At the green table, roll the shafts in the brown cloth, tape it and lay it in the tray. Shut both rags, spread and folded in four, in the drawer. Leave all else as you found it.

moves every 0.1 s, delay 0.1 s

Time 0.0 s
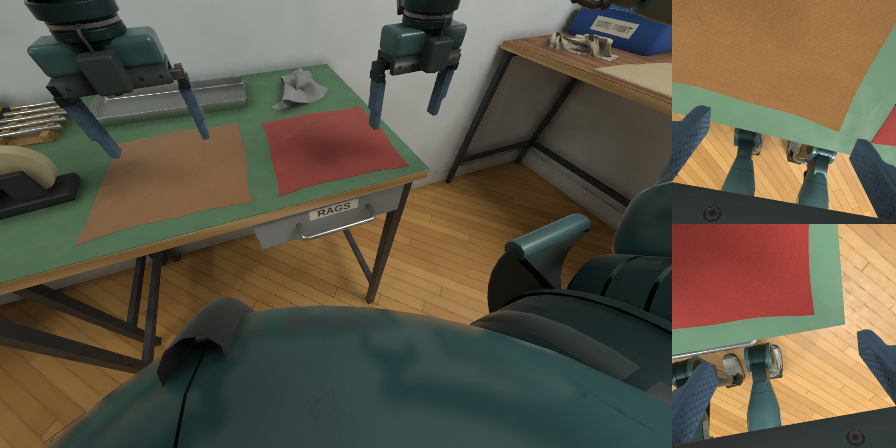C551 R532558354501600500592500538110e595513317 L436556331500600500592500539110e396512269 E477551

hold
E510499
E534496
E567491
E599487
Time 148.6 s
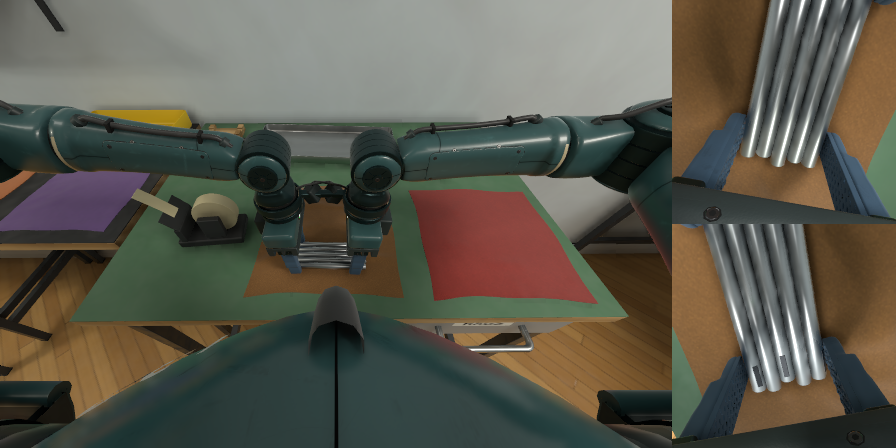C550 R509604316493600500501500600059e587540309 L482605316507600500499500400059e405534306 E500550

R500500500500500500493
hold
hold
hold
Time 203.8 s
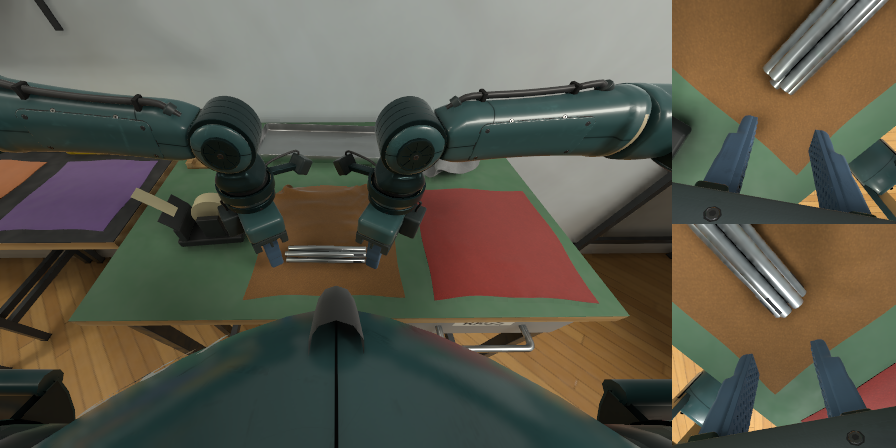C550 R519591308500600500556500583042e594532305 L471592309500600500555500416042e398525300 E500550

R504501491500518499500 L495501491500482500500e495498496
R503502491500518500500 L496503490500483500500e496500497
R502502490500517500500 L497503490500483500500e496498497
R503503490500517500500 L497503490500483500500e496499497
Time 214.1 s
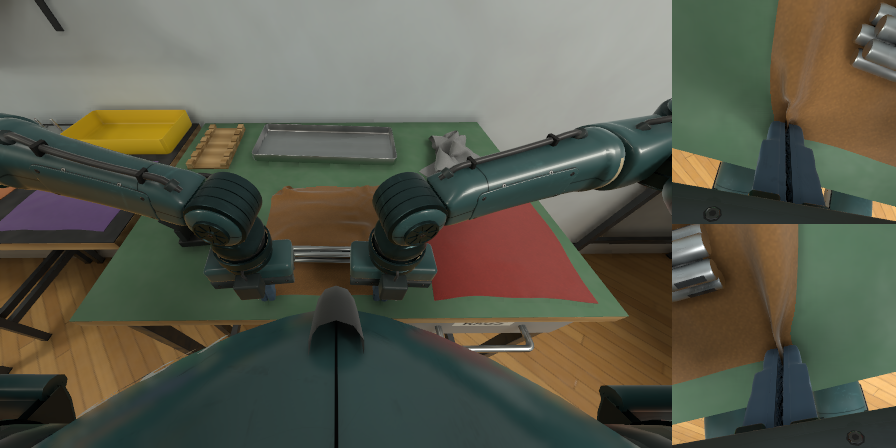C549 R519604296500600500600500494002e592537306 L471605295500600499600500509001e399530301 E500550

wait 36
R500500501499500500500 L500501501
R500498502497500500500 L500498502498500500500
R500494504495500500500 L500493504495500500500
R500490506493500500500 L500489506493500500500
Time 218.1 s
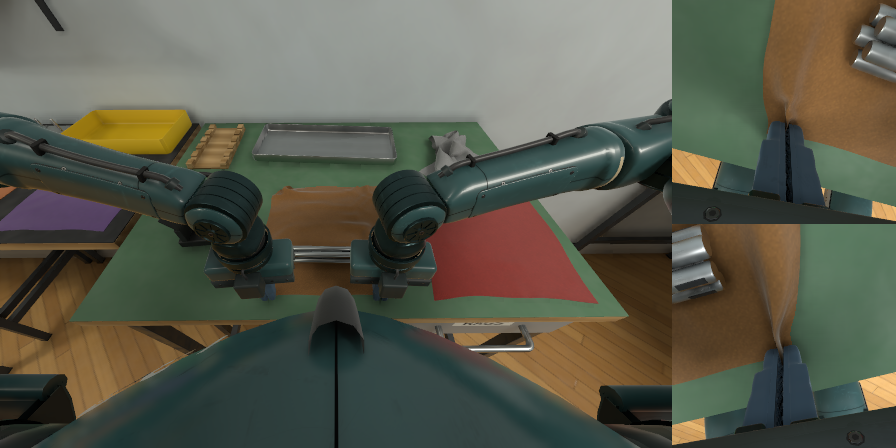C550 R519604296500600497600500494002e593537306 L471604296500600497600500509001e398530301 E500550

R500489507491500500500 L500489507491500500500
R500489508488500500500 L500490508488500500500
R499490509486500500500 L500490509486500500500
R499491509485500500500 L501491509485500500500
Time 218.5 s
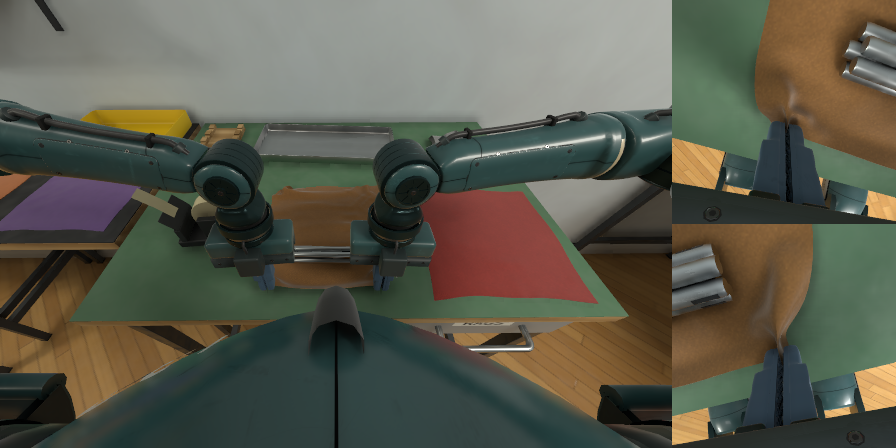C550 R519599299500598482600499494002e594537306 L471600299500598482600502509001e398530301 E500550

R500492509485500500500 L501492510485500500500
R500492510485500500500 L500492510485500500500
R500494510484500500500 L500493510484500500500
R500495510483500500500 L500494510483500500500
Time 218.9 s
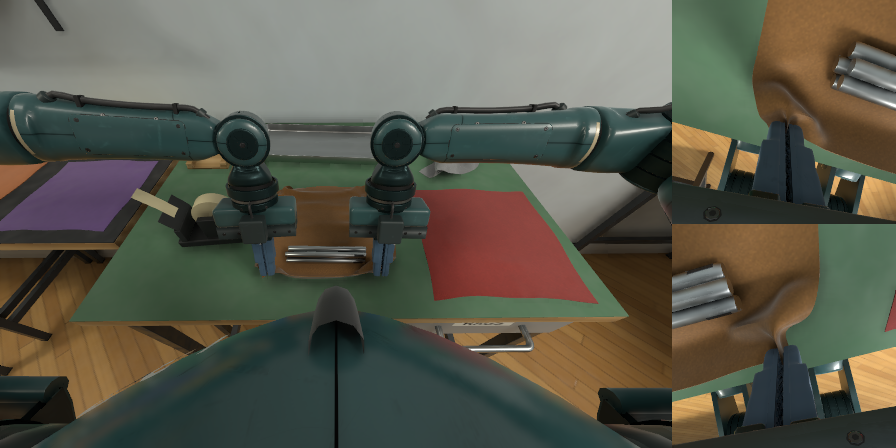C550 R519595304499592460600498495002e591540307 L471596303500592460600504508001e401532303 E500550

R500495511483500500500 L500495510483500500500
R500496510482500500500 L500496510483500500500
R500497510482500500500 L501497510483500500500e516508509
R500498509484500500500e484507506 L501497509484500500500
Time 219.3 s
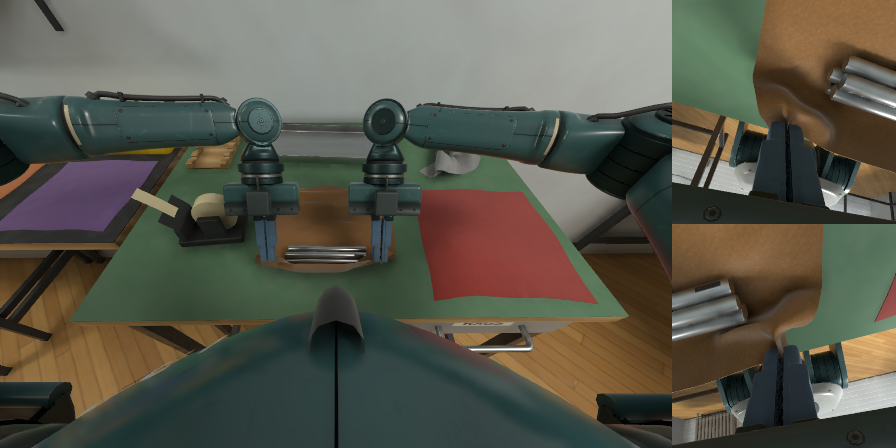C550 R519593308499578437600497495002e586545309 L471594308500578438600506507001e408537307 E500550

R500498507488500500500 L500498507488500501500
R500498505493500500500 L499499504492500501500
L500500502
R500500500499499499500 L500500501499500500500
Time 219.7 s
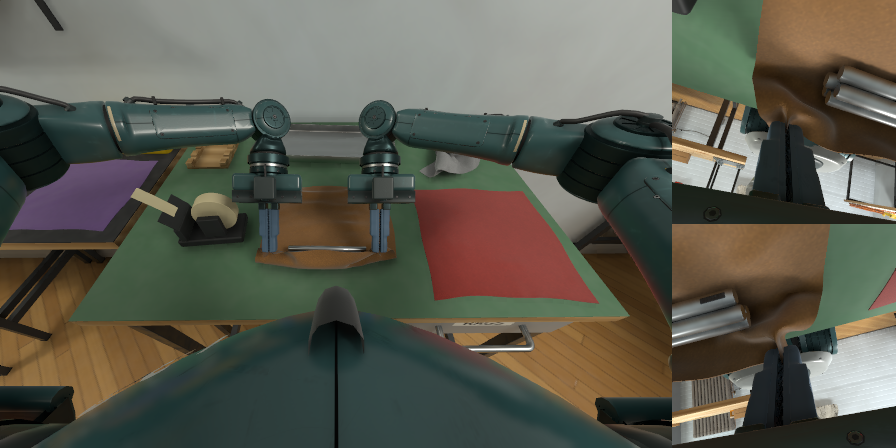C550 R520592311499567426600497495002e582546310 L471593310499567426600508506001e412539309 E500550

hold
R500500500500500500500
hold
hold
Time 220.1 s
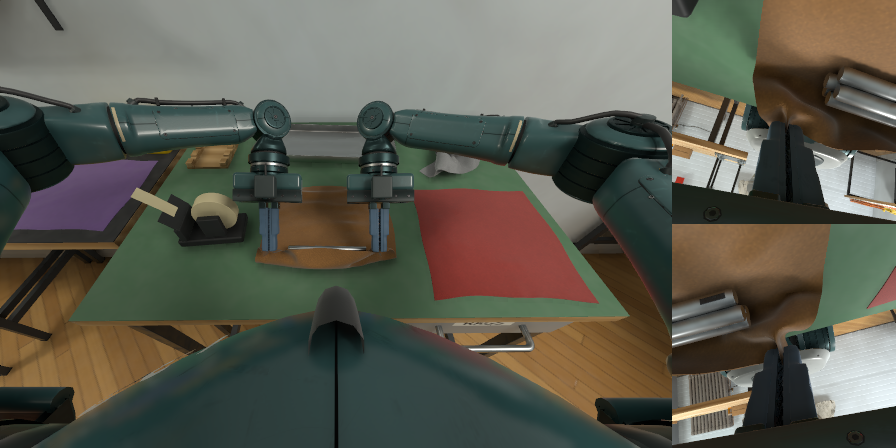C550 R520592311499567425600496496002e581546311 L471593311499567426600508506001e412539309 E500550

hold
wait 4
R500501501499500500500 L500500501499500500500
R500501503497500500500 L500501502497500500500
R499502504494500500500 L501502504494500500500
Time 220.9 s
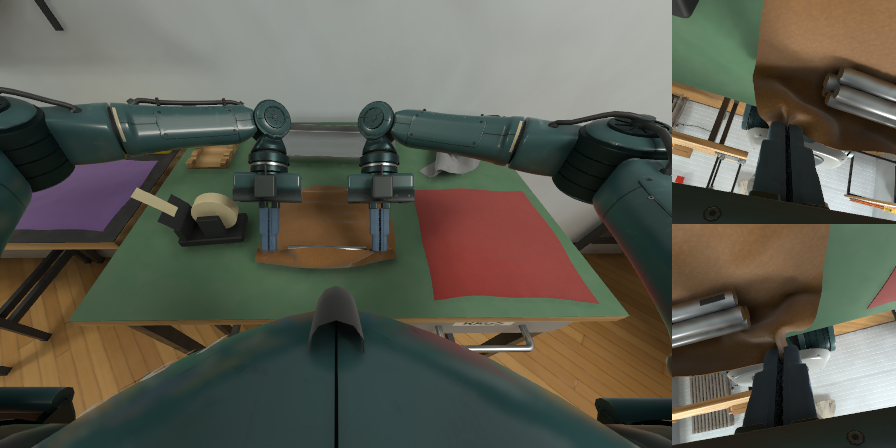C550 R520593312499565424600497496002e581546311 L471593311499565424600508506001e412539310 E500550

R500503506492500500500 L501503506492500500500
R500503507491500500500 L500503507491500500500
R500503507491500500500 L500504507491500500500
R500504506491500500500e484502504 L499504507491500500500
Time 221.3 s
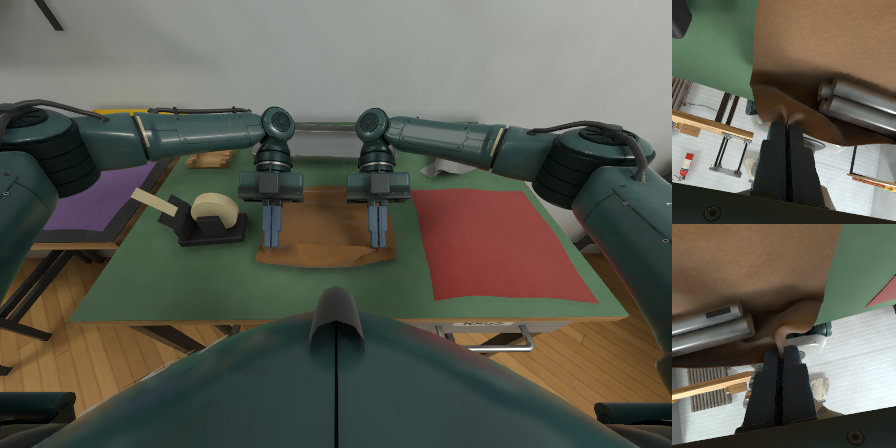C550 R519594314499555417600496496002e576550312 L471594314499555417600509505001e418544311 E500550

R499505506491500500500e481497505 L500505506491500500500
R499505506492500500500e480492505 L500506506491501500500e519501505
R500506505493500500500e478487505 L500506506492501500500e521492506
R500506504493500500500e473483505 L501505505494500500500e523486507
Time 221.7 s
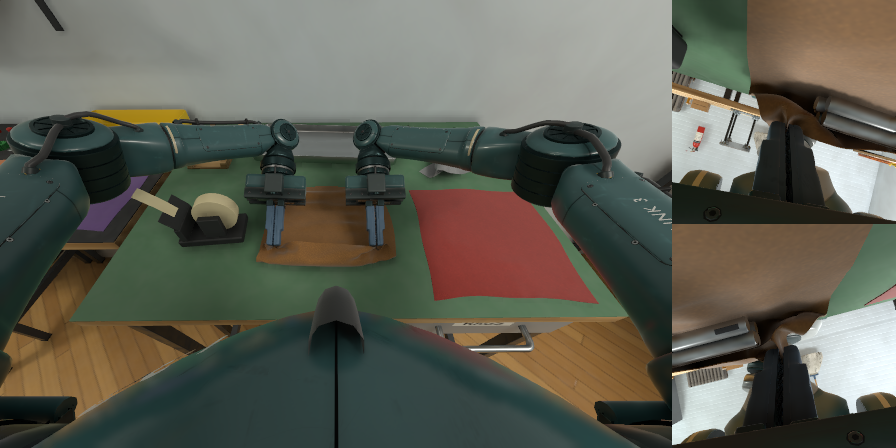C550 R519596317499544410600496497002e567547314 L471597317499544410600509503001e426545314 E500550

R500506505494500500500e469481503 L500506505495500500500e525485506
R500504505497500500500e474485502 L500504505496500500500e524487505
R500502503499500499500 L500502503
R500502501499500499500e491496500 L500501501499500500500e509495502
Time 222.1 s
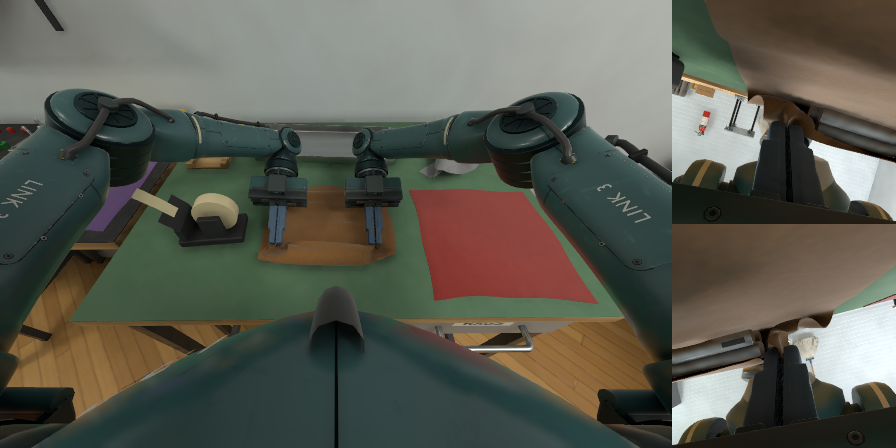C550 R519598319499539408600496497002e557542315 L471598318499538408600509503001e434540315 E500550

Re494497500 Le506496501
R500500500
hold
hold
hold
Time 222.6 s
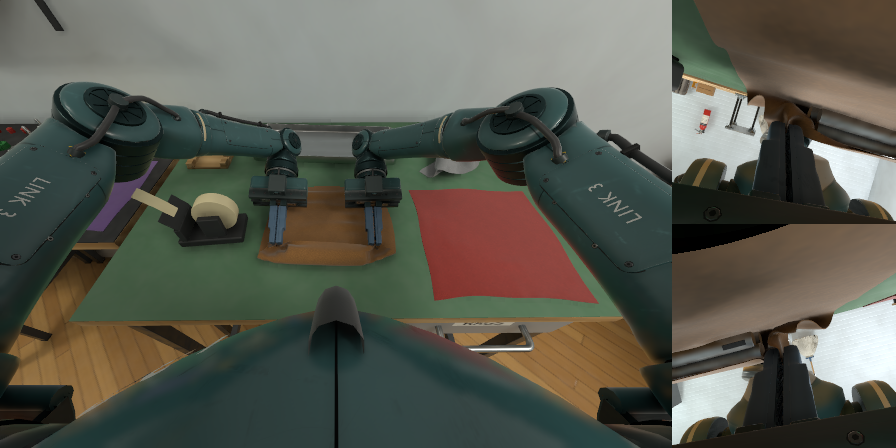C550 R519598319499538407600495497002e556541315 L471599318499538407600509503001e436539315 E500550

hold
R501500500500500500504 L500500501500500500505
R501500500500500501510 L500500501500500500511
R501500500
R501500501500500500510 L499500500501500500510
R502498503503500500500 L498498502503500500500
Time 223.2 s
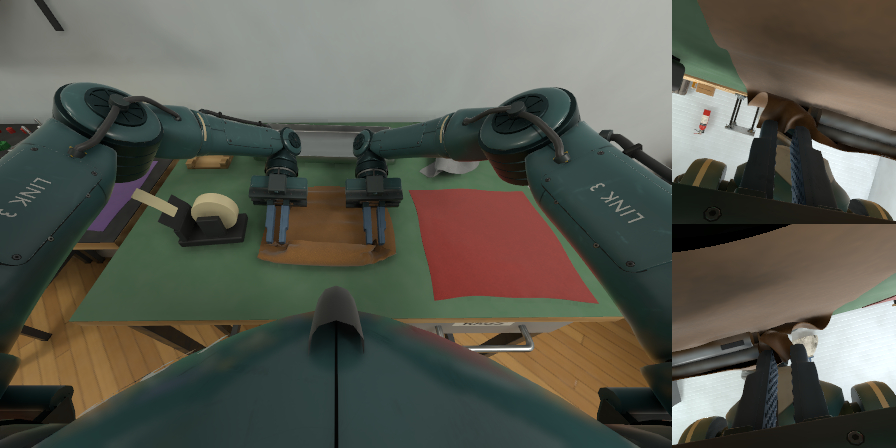C550 R520598319499538408600496497017e556541315 L471599319499538407600509503017e436539315 E500550

R502496506506500500508 L497495506507500500508
R503492510511500500500e511484500 L497492509512500501500e489484498
R503490513516500500505e517480499 L497490512516500500505e484481497
R503490515518500500500e519479498 L498491515518500500500e483482495
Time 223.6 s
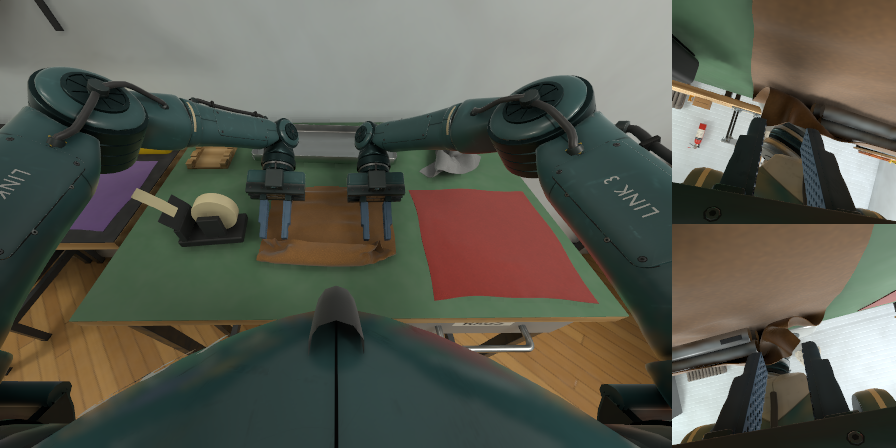C550 R521596322499549413600496497033e561534314 L470596321499550413600509504033e431533314 E500550

R502492517518500500500e516482497 L498492517518500500500e484486495
R501495519518500500500e513486497 L499495519518501499500e487489496
R500498521518499501503e511490497 L500498521518502499503e490491496
R500499522519499501500e512492497 L501499522518502499500
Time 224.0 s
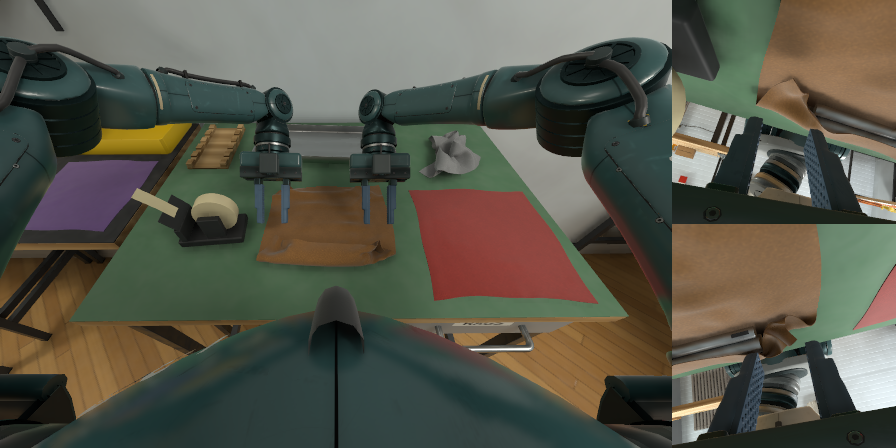C550 R522593330499571429600497496037e567528313 L469593329499571430600507505037e426528313 E500550

R500499522519499500500e510491497 L501499522518502499500
R500498522518499500500e508490497 L501498522518502499500
R500497523518499501503e506487497 L501498522518502499503
R500498523518500501500 L501498522518502499500
